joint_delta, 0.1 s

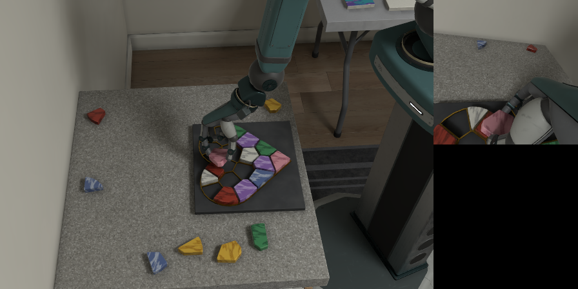R joints 15 45 127 -22 46, 512 -86 64, 15 41 -90, 60 -76 -24, 25, tips 15 19 124, 15 73 125, 7 44 63. Torso joints 787. Base. Camera 830 651 1063, -25 -59 -77, -92 39 0

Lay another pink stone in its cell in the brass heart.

R477487555491501485t501510498i501489498m500500500 B500500500
